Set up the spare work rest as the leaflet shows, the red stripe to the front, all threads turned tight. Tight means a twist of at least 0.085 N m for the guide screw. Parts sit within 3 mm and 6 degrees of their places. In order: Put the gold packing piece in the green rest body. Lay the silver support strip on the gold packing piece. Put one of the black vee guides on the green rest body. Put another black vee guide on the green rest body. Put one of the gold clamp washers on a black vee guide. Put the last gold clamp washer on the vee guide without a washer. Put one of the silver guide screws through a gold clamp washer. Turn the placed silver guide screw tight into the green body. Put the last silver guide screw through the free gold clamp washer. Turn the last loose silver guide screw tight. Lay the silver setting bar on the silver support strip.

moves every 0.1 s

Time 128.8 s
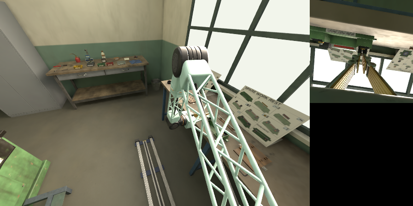C539 R613658406595510531469502595008e535533361

hold
hold
R500496500
R500490500
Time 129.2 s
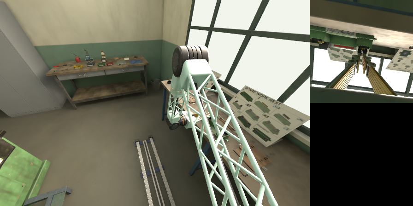C539 R612657406594510531468502595008e535532360

R500490500
hold
hold
hold
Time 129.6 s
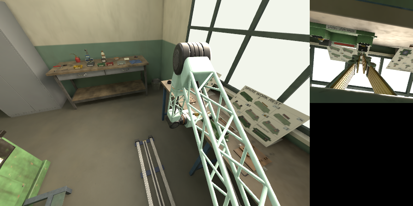C539 R613655406594511531468502595008e535529359

hold
R498504500
R497508500499500499500
R497509500
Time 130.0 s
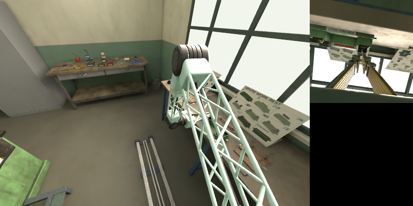C539 R612657406594510531468503595008e534531360

R499507500
R500504500
R501501500500500501500
hold
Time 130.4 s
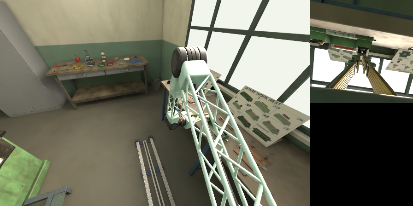C539 R612659406594511531468503595008e534533361

hold
hold
R499501500
R499502500
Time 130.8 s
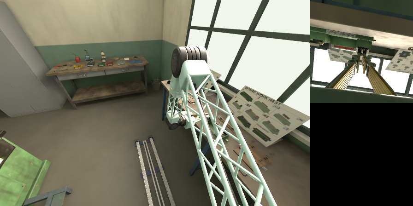C539 R611659406594511531468503595008e534533361

R499506500
R500510500
R500508500
hold
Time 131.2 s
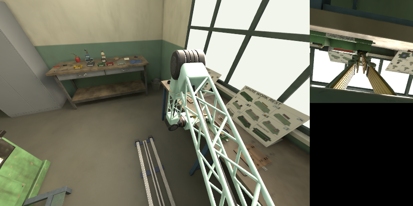C539 R611662406594510531468503595008e534536362

hold
hold
R500500499500500500510
R500500499500500500509
